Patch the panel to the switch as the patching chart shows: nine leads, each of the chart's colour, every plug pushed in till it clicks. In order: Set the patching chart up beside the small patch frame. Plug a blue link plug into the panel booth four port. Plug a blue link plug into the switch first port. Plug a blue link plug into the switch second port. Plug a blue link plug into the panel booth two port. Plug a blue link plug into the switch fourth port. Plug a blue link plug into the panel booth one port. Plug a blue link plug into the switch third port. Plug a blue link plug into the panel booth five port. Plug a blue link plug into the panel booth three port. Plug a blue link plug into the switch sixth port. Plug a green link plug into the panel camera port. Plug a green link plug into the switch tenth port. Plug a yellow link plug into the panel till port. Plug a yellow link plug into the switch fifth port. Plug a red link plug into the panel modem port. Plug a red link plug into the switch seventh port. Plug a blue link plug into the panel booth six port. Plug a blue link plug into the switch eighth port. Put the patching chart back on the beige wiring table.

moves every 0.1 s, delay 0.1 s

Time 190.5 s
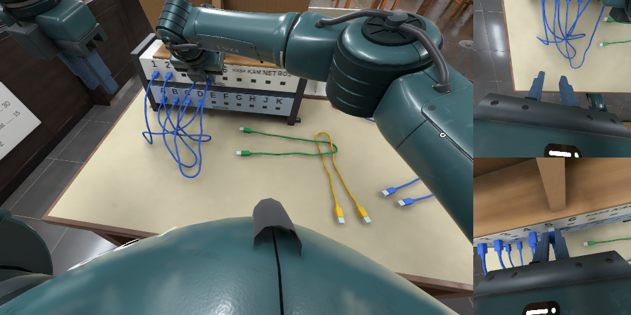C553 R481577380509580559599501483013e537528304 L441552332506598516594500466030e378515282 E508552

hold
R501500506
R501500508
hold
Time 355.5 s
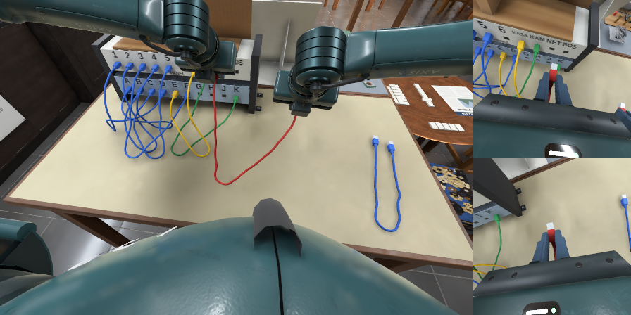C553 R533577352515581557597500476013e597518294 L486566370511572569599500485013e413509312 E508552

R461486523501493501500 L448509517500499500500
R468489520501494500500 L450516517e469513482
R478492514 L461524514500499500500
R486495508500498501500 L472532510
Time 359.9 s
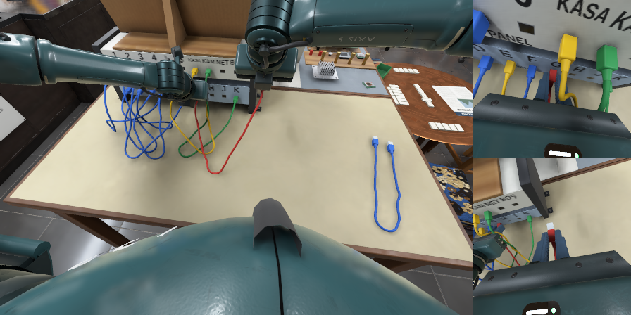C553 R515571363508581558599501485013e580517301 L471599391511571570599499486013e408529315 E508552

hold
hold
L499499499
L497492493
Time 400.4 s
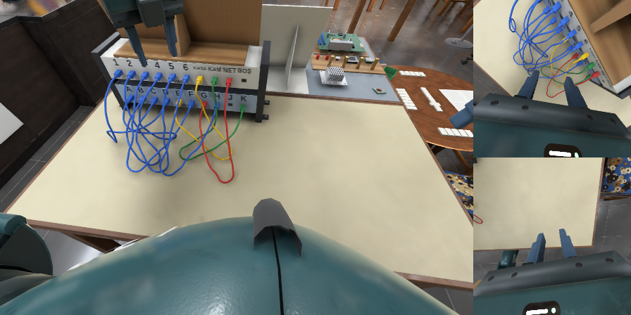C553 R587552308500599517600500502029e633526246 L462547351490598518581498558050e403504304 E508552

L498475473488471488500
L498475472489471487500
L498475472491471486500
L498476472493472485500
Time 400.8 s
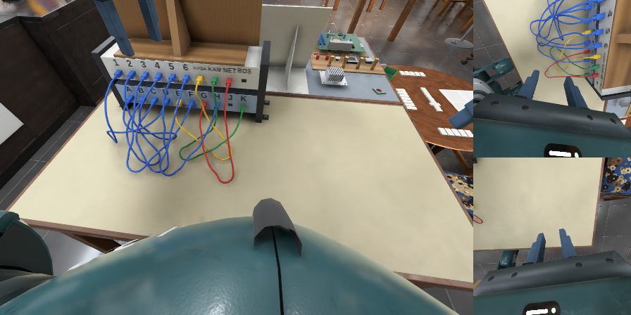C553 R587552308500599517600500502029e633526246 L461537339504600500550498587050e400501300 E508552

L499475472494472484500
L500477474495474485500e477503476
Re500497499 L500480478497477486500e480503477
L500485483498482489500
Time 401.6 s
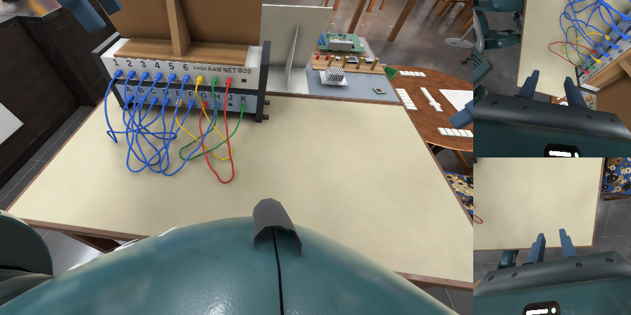C553 R587552308500599517600500502029e633525246 L460523324534594501497500600050e385504286 E508552

hold
hold
R500499500 L500499501
R500494500e500493500 L500494500e500493500
R500487500e500486500 L500488500e500486500
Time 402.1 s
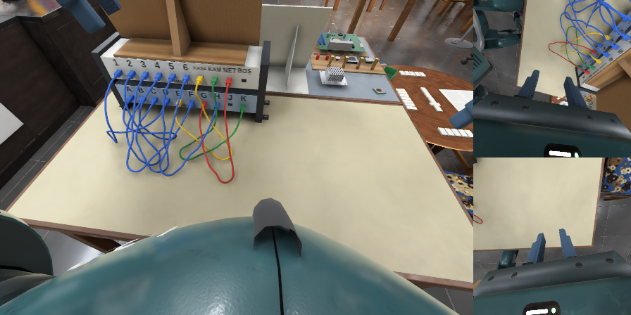C553 R587552308500599517600500502029e633525246 L460523324535594501497500600050e385504286 E508552

R500481500e500480500 L500481500e500480500
R500476500e500478501 L500476500e501478500
R500473500e499477502 L500473500e502476500
R500476500e500479501 L500477500e501478500
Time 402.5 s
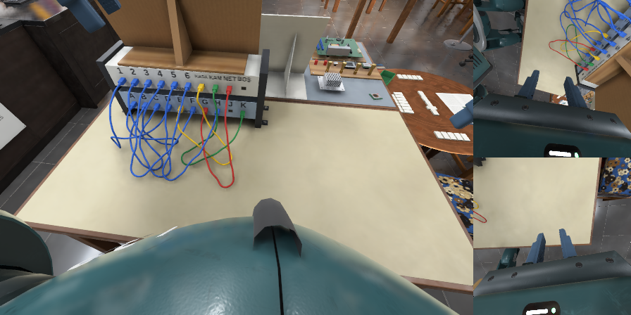C553 R587551308500599517600500502029e633525246 L460523324535594501497500600050e385504286 E508552

R500479500e500479500 L500479500e500480500
R500481500e500480500 L500480500e500481500
R500481500e500481500 L500481500e500481500
R500481500e500481500 L501480500e500480500
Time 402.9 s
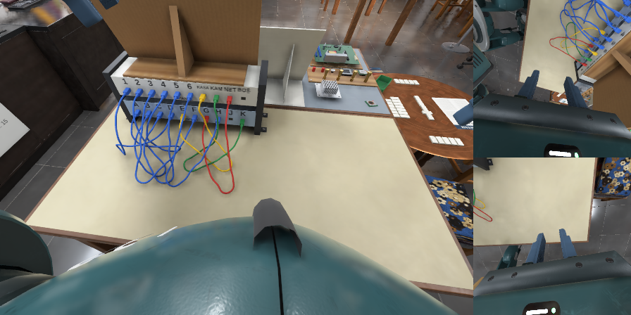C553 R587550308500599517600500502029e632524246 L460521324534594501497500600050e386503286 E508552

R500481500e500480500 L500481500e499480500
R500480500e500479500 L500480500e499479500
R500477500e500477500 L500478500e500478500
R500478500e500478500 L500478500e500478500
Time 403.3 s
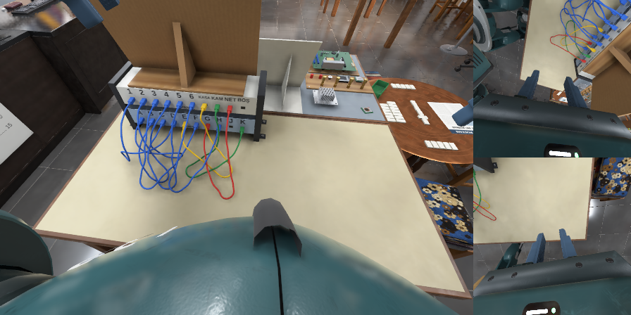C553 R587551308500599517600500502029e632525246 L460522324535594501497500600050e386504286 E508552

R500479500e500478500 L500478500e500478500
R500480500e500479499 L500480500e499479500
R500483500e501480498 L500484500e498481499
R500490500e501487498 L500491500e498487499
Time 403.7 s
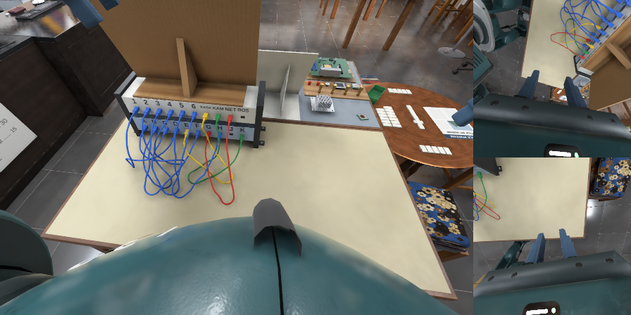C553 R587551308500599517600500502029e632525246 L460522324535594501497500600050e386504286 E508552

hold
hold
R500500500
hold
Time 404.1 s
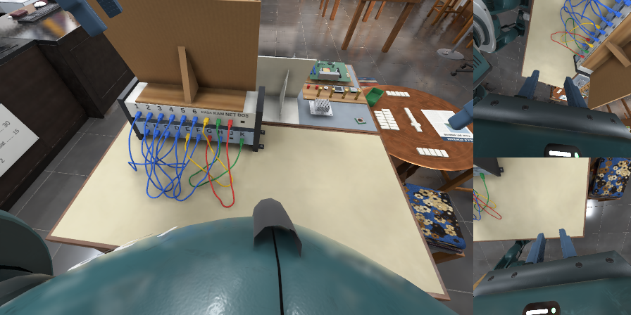C553 R587552308500599517600500502029e633526246 L460524324535594501497500600050e385504286 E508552

hold
L500500513497495497500
L501501528492490493500
L501503542488486490500
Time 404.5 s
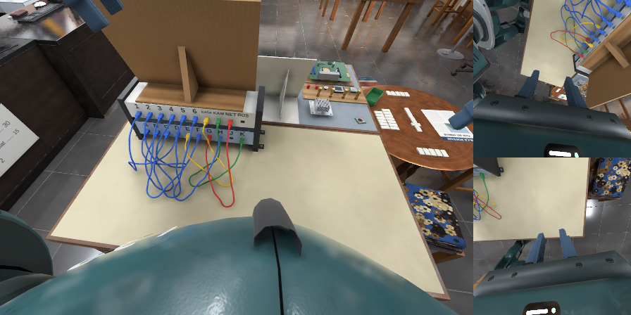C553 R587552308500599517600500502029e633525246 L460523327537593500492503600050e385504287 E508552

L501503550486482487500
L501503554486478486500
L502502553487474487500e512502515
L502501545491470490500e507499507
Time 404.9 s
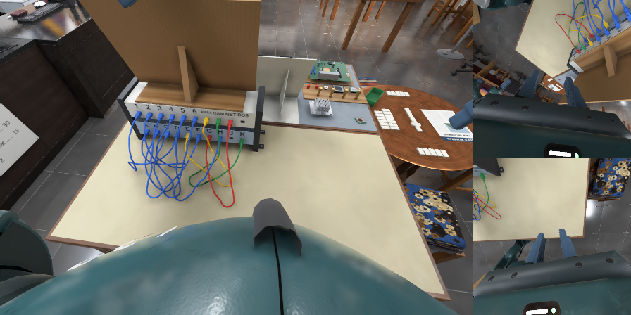C553 R587552308500599517600500502029e633525246 L461524348554584494469527591050e390507294 E508552

L502500536495467494500e500498499
L501499526499466497500e494497492
L500498519501466498500e492494488
L499499515501466499500
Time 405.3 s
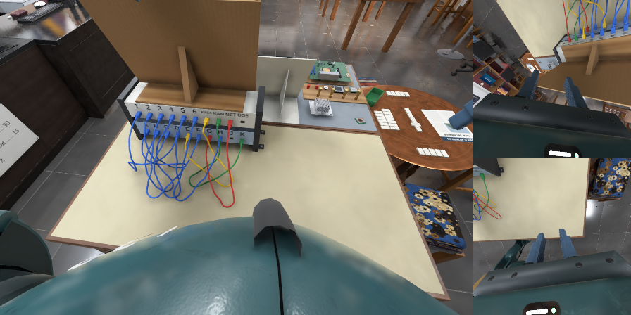C553 R587552308500599517600500502029e633525246 L462525362559579516434536566050e391506295 E508552

L499499513500466500500
L498499512500465500500
L498499510501466500500
L497499509501466500500e508480492
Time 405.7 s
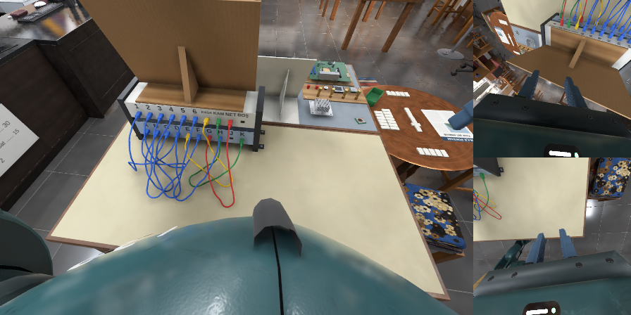C553 R587552308500599517600500502029e633525246 L462525367544579542410536526050e390502290 E508552

L496499509500466500500e514476495
L496499509500466499500e518477499
L496500509500465499500e520483507
L497500511500466500500e525484511
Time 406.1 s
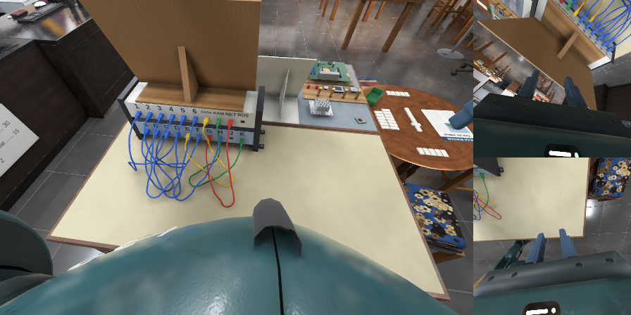C553 R587552308500599517600500502029e633525246 L460524371518579559409536480050e395493288 E508552

L497500513500466500500
L497500514500466500500e535486515
L497499513500465499500e536492519
L497499512500465499500
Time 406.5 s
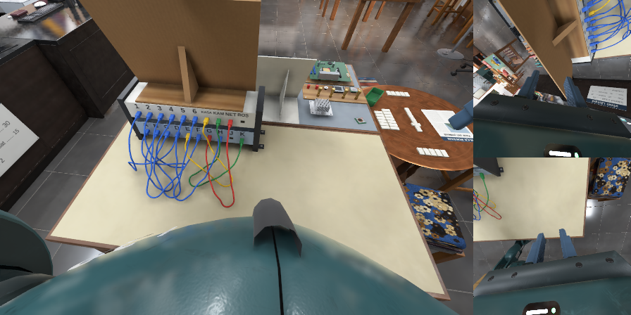C553 R587552308500599517600500502029e633525246 L459524376492579561426536443050e407487294 E508552

L497499512500466500500
L497498510500466500500
L498499508501468500500
L499507508501475500500
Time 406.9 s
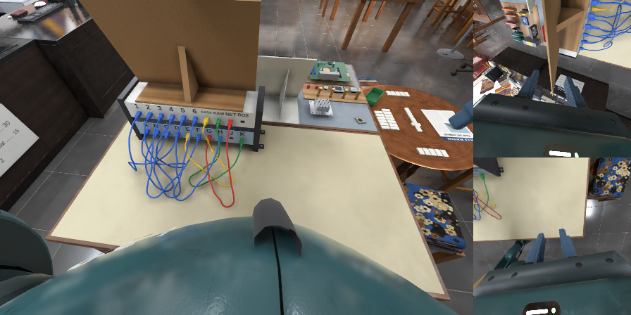C553 R587552308500599517600500502029e632525246 L457524381461579547468536412050e424485301 E508552

L500516510500484500500
L500517509500492500500
L500513506
L500507502
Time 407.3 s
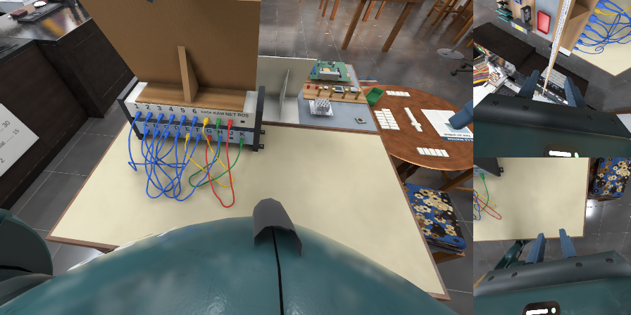C553 R587552308500599517600500502029e633525245 L457529385452579538487536408050e435488307 E508552

hold
hold
hold
L501508504500501500494
L502516508500501500488
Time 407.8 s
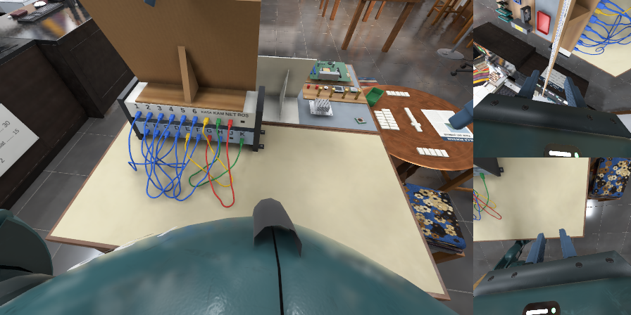C553 R587552308500599517600500502029e633525246 L457530385452579538487537408050e435489307 E508552

L502521510e500516512
L502521510e499519513
L500517508
L500511506
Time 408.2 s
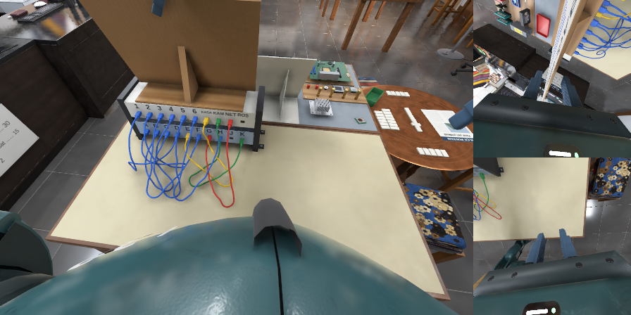C553 R587552308500599517600500502029e633525246 L458538389452579538486536408038e435494311 E508552

L500505502
L501502500499500500497
hold
L500500500500500500500
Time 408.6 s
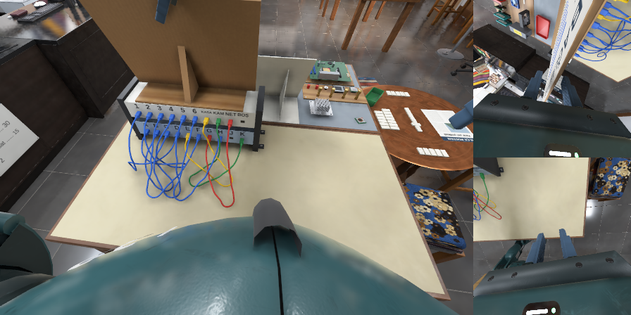C553 R587552308500599517600500502029e633525246 L458541390452579538486536408038e436496313 E508552

hold
L500500500500500500464
hold
hold
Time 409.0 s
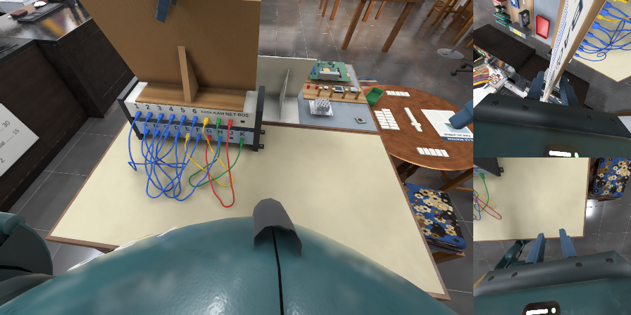C553 R587552308500599517600500502029e633525246 L458541390452579538486536408027e436496313 E508552

hold
hold
hold
L500500501
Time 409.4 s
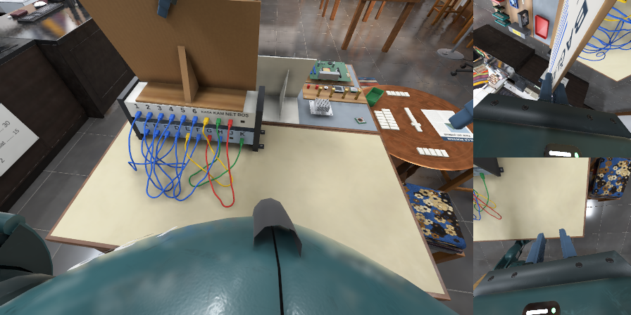C553 R587552308500599517600500502029e633525246 L458541390452579537486535407004e436496313 E508552

hold
hold
L500491499
L500482497501501500500
L500475492502504500500
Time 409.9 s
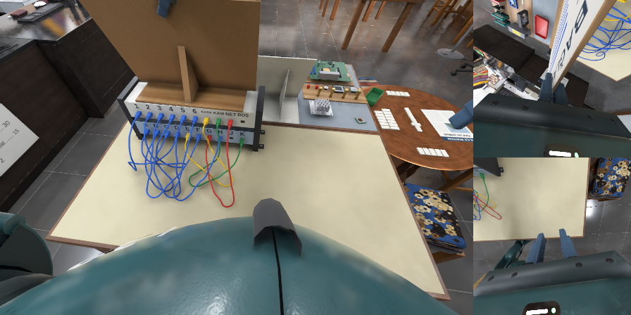C553 R587552308500599517600500502029e633525245 L458540390452580537486535407004e436496312 E508552

L500477487502508500500
L500485487501513500500
L502494489501516499500
L503499490501517500500
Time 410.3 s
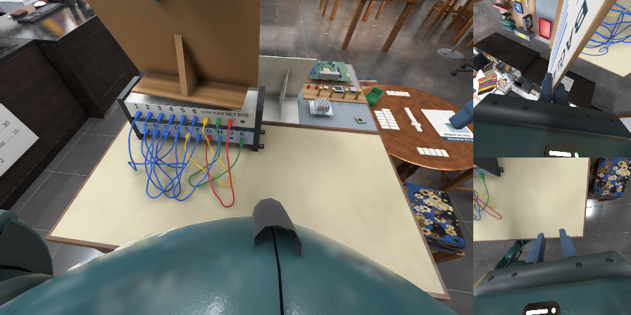C553 R587552308500599517600500502029e633525246 L458532386457579543475536410004e430491308 E508552

L503499490501517500500
L503498489500517500500
L503498489500518500500
L503498489500517500500
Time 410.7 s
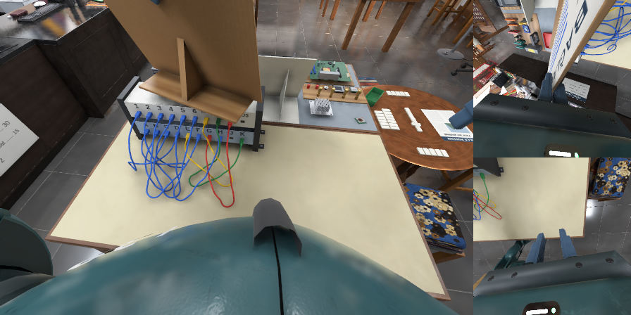C553 R587552308500599517600500502029e633525246 L459532381470579553453536419004e419490304 E508552

L503499489500517500500
L503499488501517499500
L503499488501517499500
L503498487501517500500
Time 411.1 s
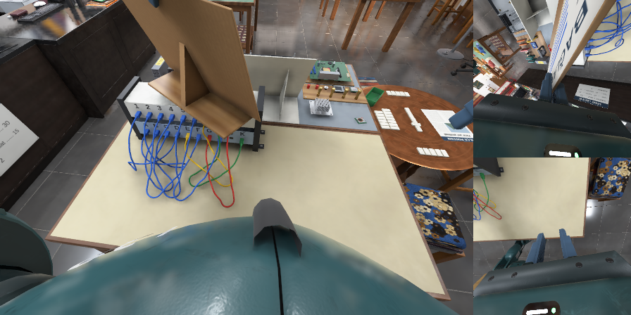C553 R587552308500599517600500502029e633525245 L461532377484579559434536434004e409492300 E508552

L503498487500517500500
L503499487500517500500e481507490
L503499488500517499500e481507489
L503499489501517499500
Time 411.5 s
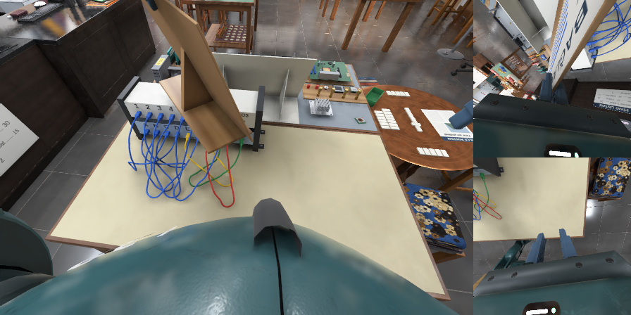C553 R587552308500599517600500502029e633525245 L462532371500579561419536453004e400495296 E508552

L503498490501517499500
L504499491501518500500
L504499493500517500500
L504499494500517499500
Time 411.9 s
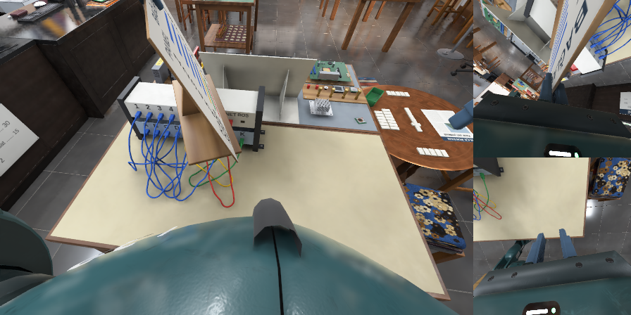C553 R587552308500599517600500502029e633525245 L463532367516579559410536476004e393499292 E508552

L503499493500517499500
L503499493501517499500
L503499493501516499500
L504499492500517499500
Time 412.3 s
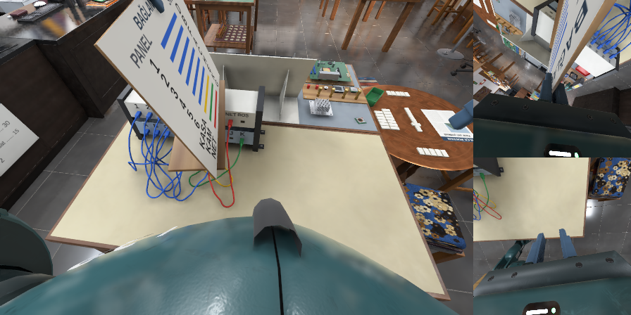C553 R587552308500599517600500502029e633525245 L465532364530579553407536500004e389504291 E508552

L504498492500517499500
L503498491501517499500
L502498491501517499500
L502499490500517499500e497505499
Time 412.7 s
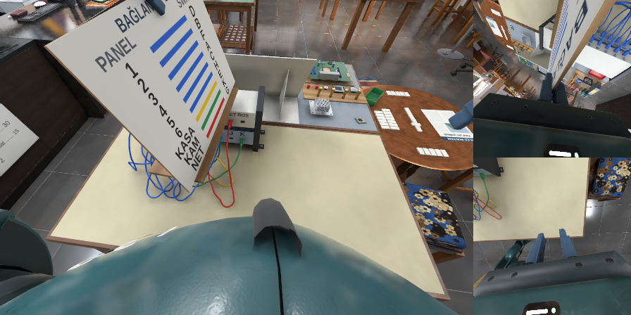C553 R587552308500599517600500502029e633525245 L466532361543579544410536524004e387508291 E508552

L503499490500516499500e498503499
L503500489500516500500
L502499488500517500500
L501499486500517499500
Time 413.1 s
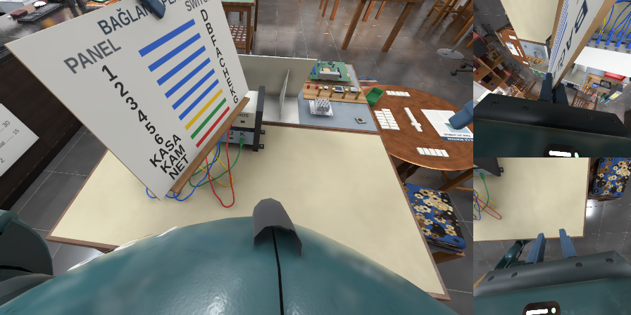C553 R587552308500599517600500502029e633525245 L467532357553579531419536546004e386510291 E508552

L501499483500517499500
L501500480500517499500
L500499478500518499500
L500499477500517499500
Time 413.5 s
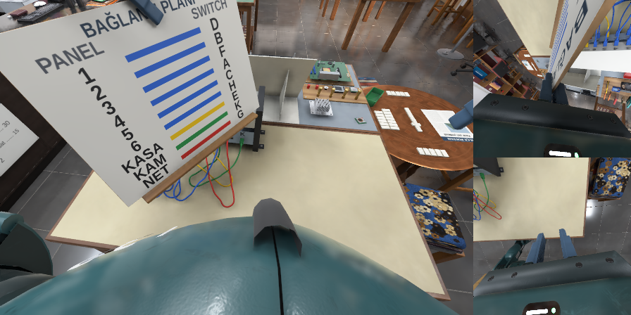C553 R587552308500599517600500502029e633525245 L468532350559579517433536565004e385513291 E508552

L500499476500517500500
L499498475500517500500
L499499475499517500500
L499499476499517499500
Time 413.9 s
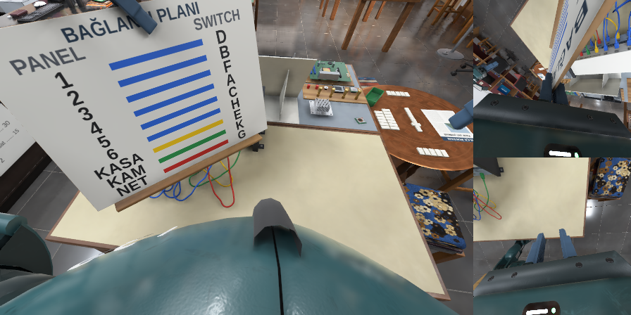C553 R587552308500599517600500502029e633525245 L467532340561579501453536581004e383515290 E508552

L499499476499517499500e501498500
L499499476500517500500
L499499476500517500500
L498499477500518500500
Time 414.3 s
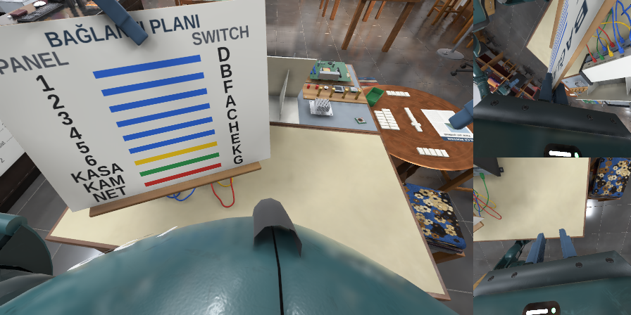C553 R587552308500599517600500502029e633525245 L467532331560579487472536589004e383515289 E508552

L498499478499517500500
L498499477499517500500
L498501477499517499500
L498513480499515500500
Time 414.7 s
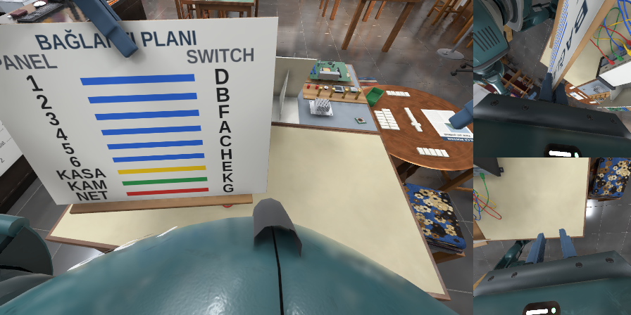C553 R587552308500599517600500502029e633525245 L466532320554579471498536593004e383516290 E508552

L498527485500511500500
L498539491500506500500
L499543497499502500500e495513497
L499546500e498510499
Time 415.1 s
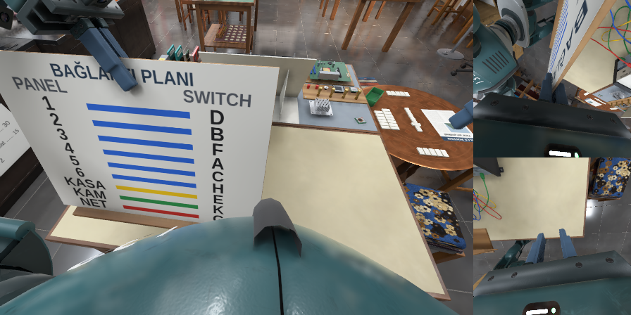C553 R587552308500599517600500502029e633525246 L465542314549579463514535593004e381520290 E508552

L499545500
L499546499499500501500
L499546499
L499546500
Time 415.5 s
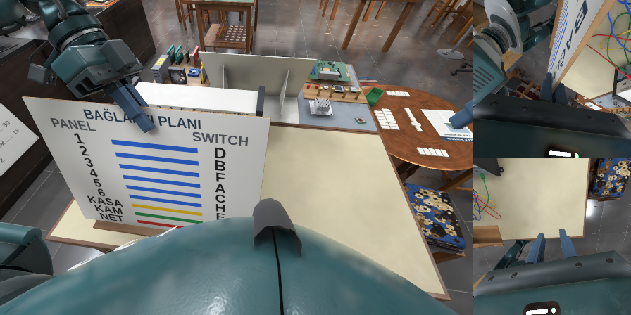C553 R587552308500599517600500502029e633525246 L465562314549579462515535593004e379526288 E508552

L499542500
L499526499
L500508499
L500499500
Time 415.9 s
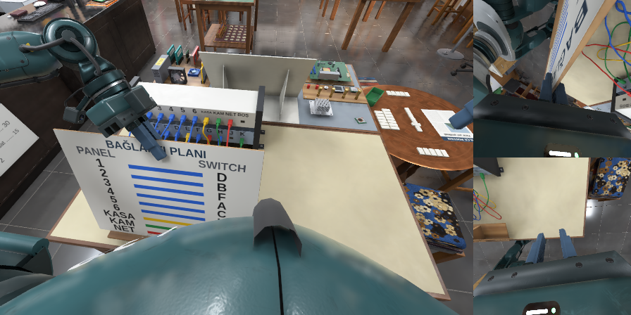C553 R587552308500599517600500502029e633525245 L465579313549579462515535592004e379531288 E508552

L500499500499500501500
hold
hold
L500513500499501500500
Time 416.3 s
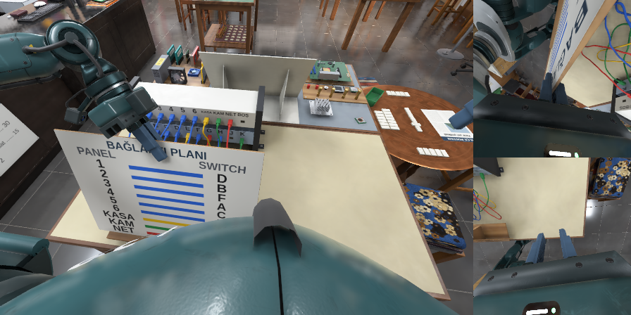C553 R587552308500599517600500502029e633525246 L465579314548579462514536592004e379531289 E508552

L500525500e501504503
L499525499e503503504
L499514500
L499506500
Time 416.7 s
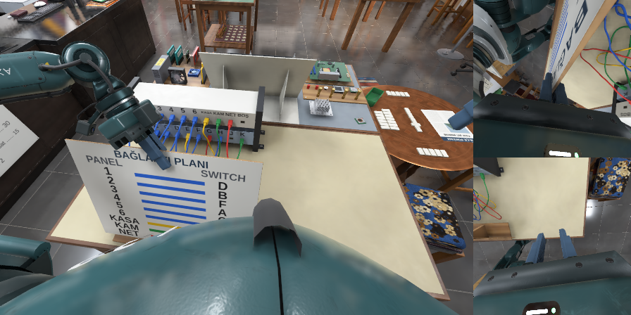C553 R587552308500599517600500502029e633525245 L465587313548579461515536592004e380532290 E508552

hold
hold
L500503499500500501528
L500501500
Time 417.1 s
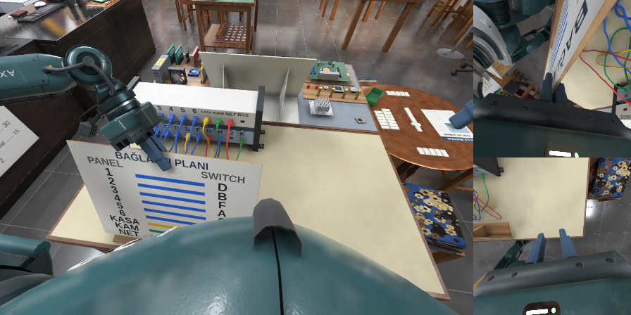C553 R587552308500599517600500502029e632525246 L465588314548579461515536592004e380532290 E508552

L501492504
L501480508
L501473510
L502474509
